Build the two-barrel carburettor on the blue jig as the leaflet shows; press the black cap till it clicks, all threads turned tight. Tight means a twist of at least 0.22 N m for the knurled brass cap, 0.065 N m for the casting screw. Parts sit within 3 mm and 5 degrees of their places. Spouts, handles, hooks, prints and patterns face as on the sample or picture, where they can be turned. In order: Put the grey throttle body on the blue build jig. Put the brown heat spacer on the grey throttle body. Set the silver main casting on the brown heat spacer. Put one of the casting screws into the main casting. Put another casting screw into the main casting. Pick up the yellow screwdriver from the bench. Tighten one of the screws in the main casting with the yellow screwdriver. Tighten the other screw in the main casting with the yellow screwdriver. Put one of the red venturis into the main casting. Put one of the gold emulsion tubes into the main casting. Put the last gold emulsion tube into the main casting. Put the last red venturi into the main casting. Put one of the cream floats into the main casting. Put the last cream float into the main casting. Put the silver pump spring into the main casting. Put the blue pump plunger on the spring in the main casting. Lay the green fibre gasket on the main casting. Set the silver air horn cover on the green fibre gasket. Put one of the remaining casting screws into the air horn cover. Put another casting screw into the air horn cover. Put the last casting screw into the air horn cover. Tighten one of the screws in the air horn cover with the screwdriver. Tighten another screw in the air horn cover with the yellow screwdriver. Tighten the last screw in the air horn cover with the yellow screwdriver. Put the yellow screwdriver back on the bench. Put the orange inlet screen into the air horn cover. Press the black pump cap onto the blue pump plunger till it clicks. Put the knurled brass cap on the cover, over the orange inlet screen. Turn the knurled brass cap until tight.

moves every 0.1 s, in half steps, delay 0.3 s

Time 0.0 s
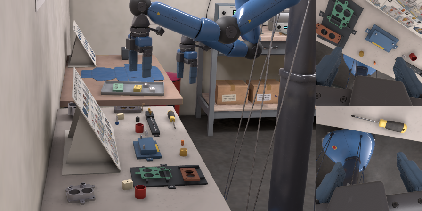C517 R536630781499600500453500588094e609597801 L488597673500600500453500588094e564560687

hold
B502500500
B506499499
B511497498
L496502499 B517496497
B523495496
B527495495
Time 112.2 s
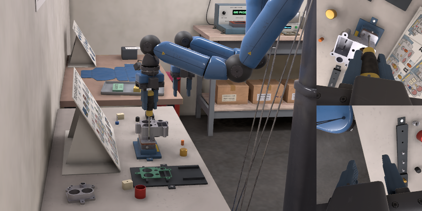C517 R530639753500600500401500487046e607599763 L497633687500600499404500473028e573589666

L500502504500610502500
L500502502502610502500
L500502502502610500500
L500502502500610500500
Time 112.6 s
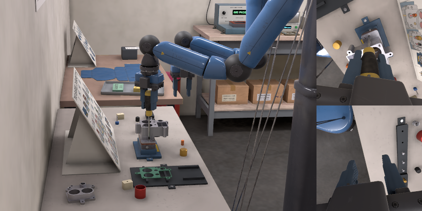C517 R530639753500600500401500487046e607599763 L497633687500600500422501562028e572589667

L500502504500610500500
L500502502500610500500
L502502502502610500500
L502502502502610502500
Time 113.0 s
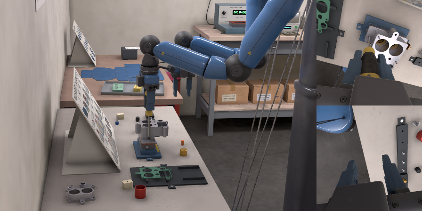C517 R530639753500600500401500487046e607599763 L497633687500600500494500600028e572589667

L502502502502610500500
L502502502500610500500
L502502500500610500500
L502502500502610500500
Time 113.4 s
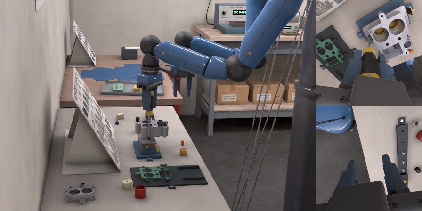C517 R530639753500600500401500487046e607599763 L497633687500600500570500572028e573589667

L502502500502610500500
L502502500500610500500
L500502500500610500500
L500502498502610500500
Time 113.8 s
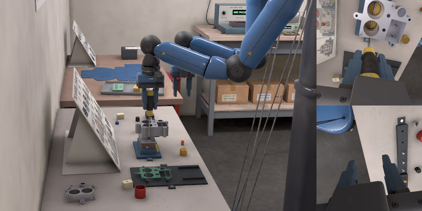C517 R530639753500600500401500487046e607599763 L497634687500600500600500496028e573589667

L500502498502610500500
L500502498500608500500
L500502500500596500500
L500502500502578500500
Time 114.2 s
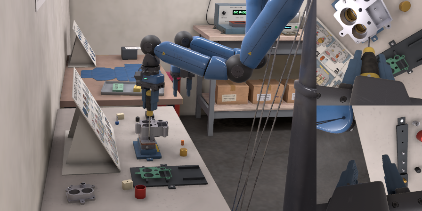C517 R530639753500600500401500487046e607599763 L498634687500600500564500423028e573589666

L500502500502546500500
hold
hold
hold
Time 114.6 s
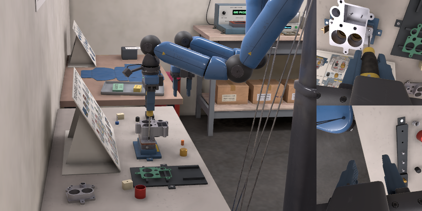C517 R530639753500600500401500487046e607599763 L497634686500600500504500400028e573589666

L500494500500490500500
L502490500500474500500
L502492502500436500500
L502496502500402500500
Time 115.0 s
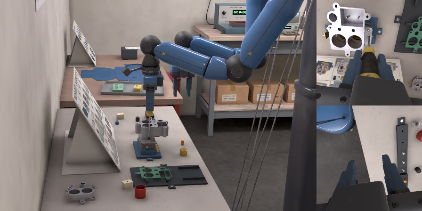C517 R530639753500600500401500487046e607599763 L497633686500600500502500400028e573589666

L500498502500388500500
L500500502500384500500
L500500502500384500500
L500498502500384500500
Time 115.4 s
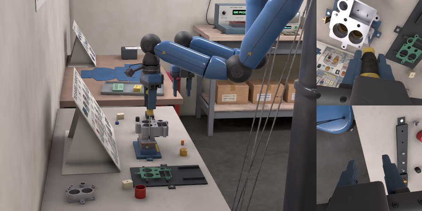C517 R530639753500600500401500487046e607599763 L498632687500600500554500416028e573589666

L498498502500384500500
L498498502500384500500
L500500500500384500500
L500500500500384500500
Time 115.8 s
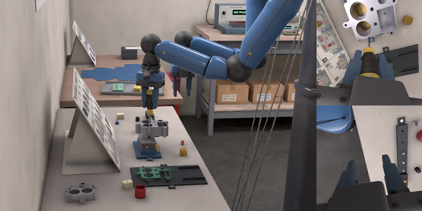C517 R530639753500600500401500487046e607599763 L498632687500600500599500489028e573589667

L498500500500384500500
L498498500500382500500
L498498500500382500500
L500498498500384500500
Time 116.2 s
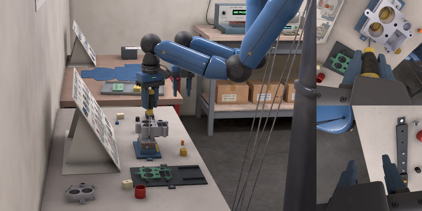C517 R530639753500600500401500487046e607599763 L497632687500600500572500569028e573589667

L500500498500384500500
L500500498500384500500
L500498498500384500500
L500498498500384500500
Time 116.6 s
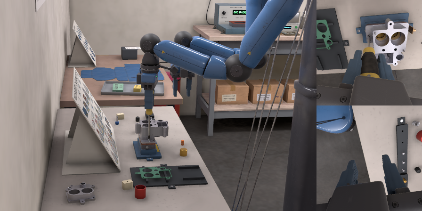C517 R530639753500600500401500487046e607599763 L497632687500600500491500600028e573589667

L500498498500384500500
L500500498500386500500
L500500500500404502500
L502500500500428502500
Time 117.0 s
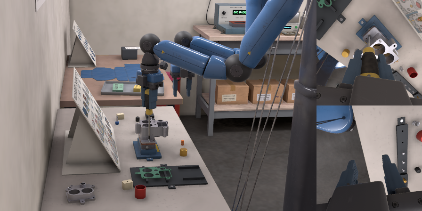C517 R530639753500600500401500487046e607599763 L497632687500600500418501557028e572589667

L502502500500460500500
L500506500
L500506500
L500506500
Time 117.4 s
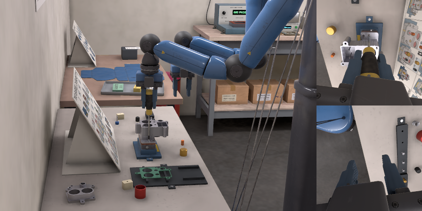C517 R530639753500600500401500487046e607599763 L497632687500600500400500495028e573589666

hold
hold
L500502500500550500500
L500502500500600500500
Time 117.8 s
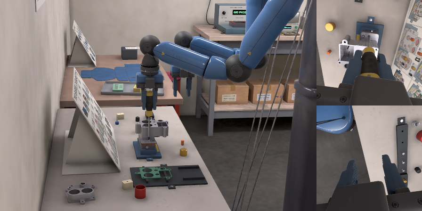C517 R530639753500600500401500487046e607599763 L497634687500600500400500493028e572589666

L500502502500616500500
L500502502500618500500
L500502502500620500500
L500502502502620500500
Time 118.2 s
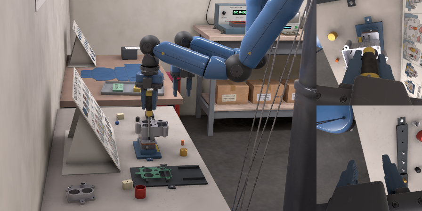C517 R530639753500600500401500487046e607599763 L497634687500600500408500540028e573589667

L502502502500618500500
L502502502500618500500
L502502502500618500500
L502502500500618500500
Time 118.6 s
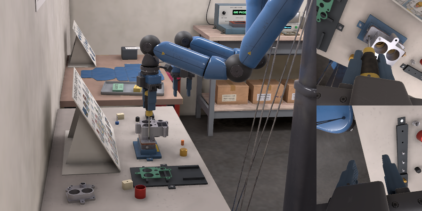C517 R530639753500600500401500487046e607599763 L497634687500600500474500597028e573589667

L502502500500618500500
L502502500500618500500
L502502500500618500500
L502502500500618500500
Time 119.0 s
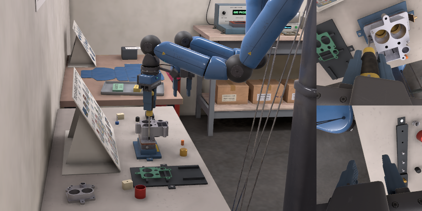C517 R530639753500600500401500487046e607599763 L497634687500600500559501581028e573589667

L502502500500618500500
L502502500500618500500
L500502498500618500500
L500502498500618500500
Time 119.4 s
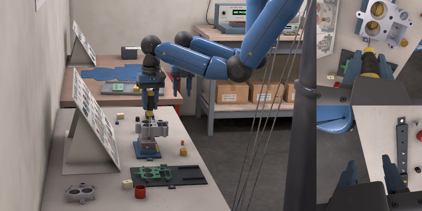C517 R530639753500600500401500487046e607599763 L498634687500600500600500504028e574590666

L500502498500618500500
L500502498500614500500
L500502498500600500500
L500502500500578500500
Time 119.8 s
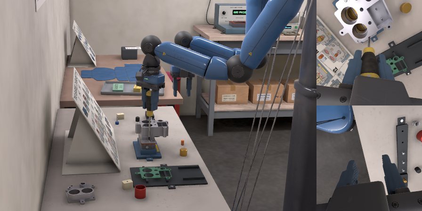C517 R530639753500600500401500487046e607599763 L498634687500600500566500425028e574590666

L500502500500544500500
L500502500500516500500
hold
hold
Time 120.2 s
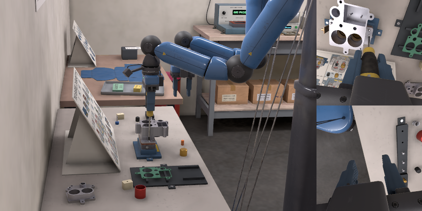C517 R530639753500600500401500487046e607599763 L498634687500600500504500400028e573589666

L500494500500488500500
L500490500500472500500
L500492500500438500500
L502496502500402500500
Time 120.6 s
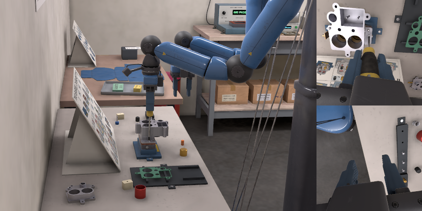C517 R530639753500600500401500487046e607599763 L498634686500600500502500400028e573589666

L502498502500386500500
L502500502500384500500
L500500502500384500500
L500498502500384500500
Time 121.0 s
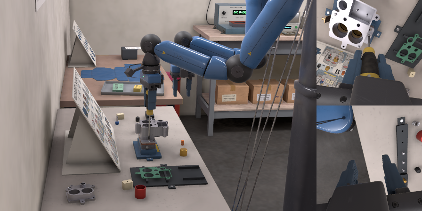C517 R530639753500600500401500487046e607599763 L498632687500600500555500416028e573589666

L498498502500384500500
L498500502500384500500
L498500502500384500500
L500498500500384500500
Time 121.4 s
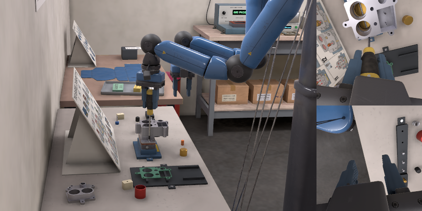C517 R530639753500600500401500487046e607599763 L498632687500600500599500489028e573589667

L500498500500384500500
L498500500500384500500
L498500498500384500500
L498498498500384500500
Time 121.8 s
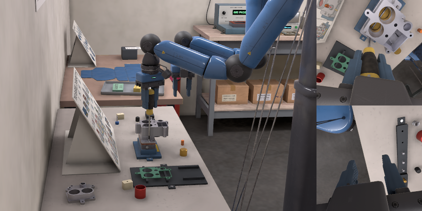C517 R530639753500600500401500487046e607599763 L497632687500600500572500570028e573589667

L500498498500382500500
L500498498500384500500
L500498498500384502500
L500498500500384502500
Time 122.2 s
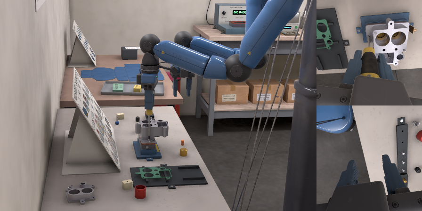C517 R530639753500600500401500487046e607599763 L497632687500600500491500600028e572589667

L500500500500384500500
L502500498500388500500
L502500498500404500500
L502500498500428500500
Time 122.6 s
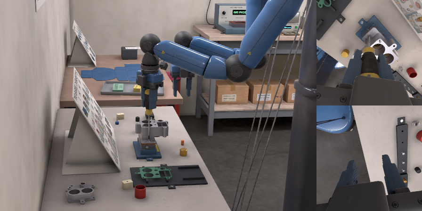C517 R530639753500600500401500487046e607599763 L497632687500600500417500556028e573589667

L500502500500460500500
L500506500
L500508500500498500500
L502506500
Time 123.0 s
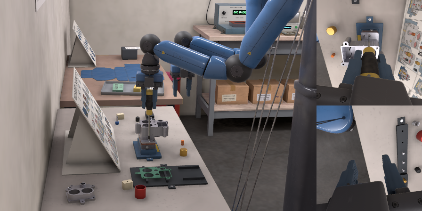C517 R530639753500600500401500487046e607599763 L497632686500600500400500499028e573589666

hold
hold
L500502500
hold
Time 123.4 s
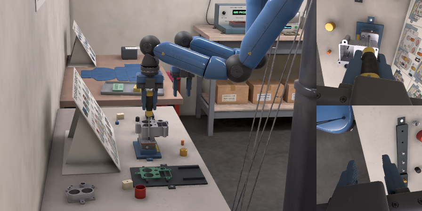C517 R530639753500600500401500487046e607599763 L497634686500600500400500493028e573589666

L500502500500508500500
L500502500500550500500
L500502500500594500500
L500502502500614500500
L500502502500618500500
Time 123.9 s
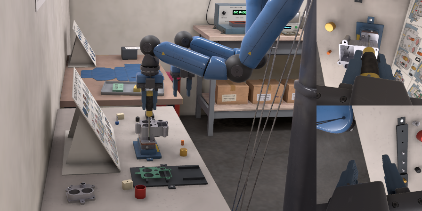C517 R530639753500600500401500487046e607599763 L497634686500600500400500495028e573589666

L500502502500620500500
L500502502500620500500
L500502502500620500500
L500502502500620500500
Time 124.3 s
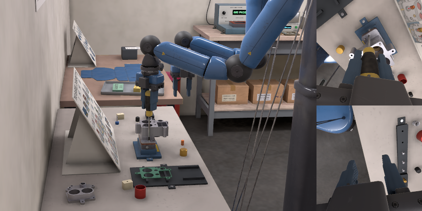C517 R530639753500600500401500487046e607599763 L497634687500600500434500575028e573589666

L502502502500620500500
L502502502500620500500
L502502500500618500500
L502502500500618500500
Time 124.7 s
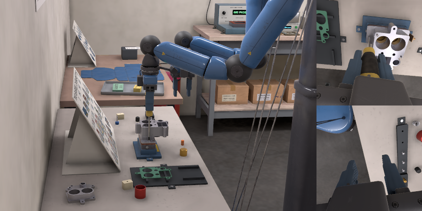C517 R530639753500600500401500487046e607599763 L497634687500600500506500600028e573589667

L502502500500620500500
L502502500500620500500
L502502500500620500500
L502502500500618500500
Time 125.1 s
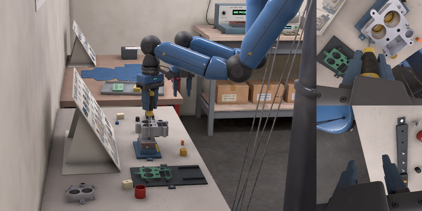C517 R530639753500600500401500487046e607599763 L497634687500600500588500548028e573589666

L502502498500618500500
L500502498500620500500
L500502498500620500500
L500502498500616500500
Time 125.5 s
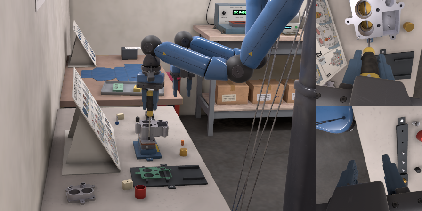C517 R530639753500600500401500487046e607599763 L498634687500600500592500461028e574590666

L500502500500600500500
L500502500500580500500
L500502500500546500500
hold
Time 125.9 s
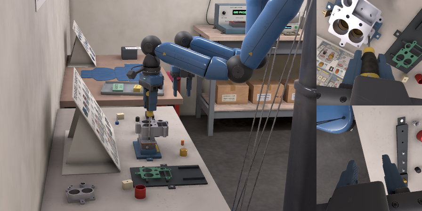C517 R530639753500600500401500487046e607599763 L498634687500600500538500408028e574590666

hold
L500494500500490500500
L500490500500474500500
L500492500500438500500
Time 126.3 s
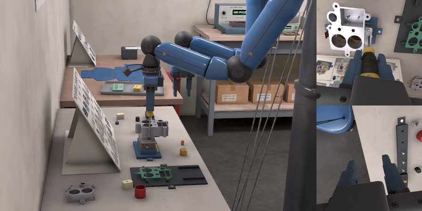C517 R530639753500600500401500487046e607599763 L498634686500600500502500400028e574590666

L500496502500404500500
L502498502500388500500
L502498502500384500500
L500500502500384500500
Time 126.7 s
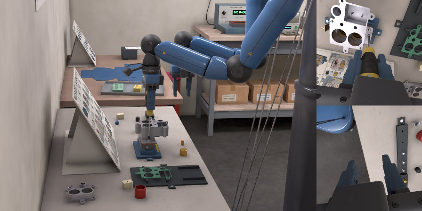C517 R530639753500600500401500487046e607599763 L498633686500600500535500406028e573589666

L498500502500384500500
L498498502500384500500
L500498502500384500500
L500500500500384500500
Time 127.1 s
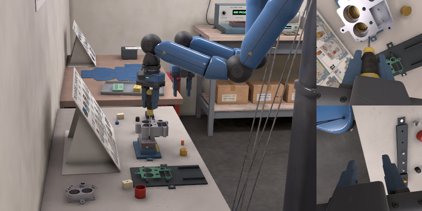C517 R530639753500600500401500487046e607599763 L498633687500600500594500467028e573589667

L500500500500384500500
L498498500500382500500
L498498500500382500500
L498500500500384500500
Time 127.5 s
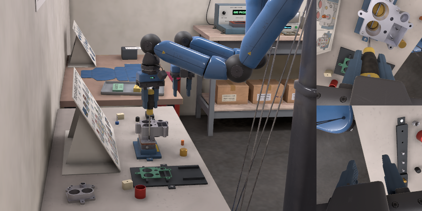C517 R530639753500600500401500487046e607599763 L497633687500600500591500542028e573589667

L498500498500384502500
L500498498500384502500
L500498498500384500500
L500500498500384500500
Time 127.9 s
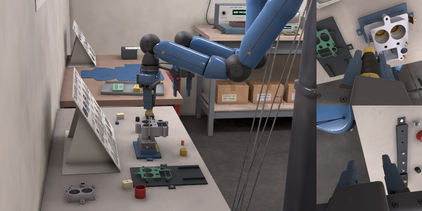C517 R530639753500600500401500487046e607599763 L497633687500600500513500599028e573589667

L500500498500384500500
L502498498500384500500
L502498500500386500500
L502498500500404502500
